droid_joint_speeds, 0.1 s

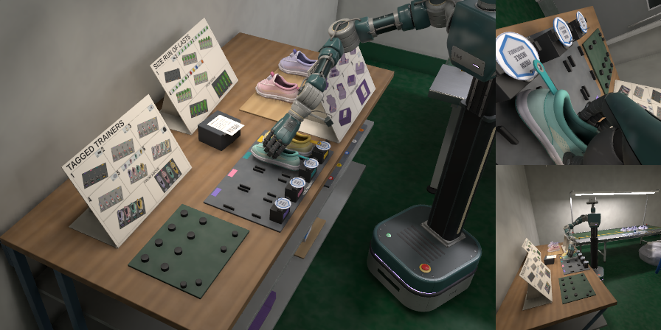R joints 59 43 -77 77 36 -41 10, 686 -226 887, 26 -36 -90, 83 55 2, 32, tips 16 24 124, 21 71 125, 4 72 125, -13 70 121, -27 69 109. Torso joints 782. Base. Camera 1586 1009 2115, -41 -64 -65, -85 53 0

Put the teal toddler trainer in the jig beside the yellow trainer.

[-0.02, -0.01, 0.00, -0.03, -0.02, 0.03, 0.01, 0.82, 0.000, 0.000, 0.000, 0.000, 0.000, 0.000, 0.000, 0.000, 0.000, 0.000, 0.000, 0.000, 0.000, 0.000, 0.000, 0.000, 0.000, 0.000, 0.00]
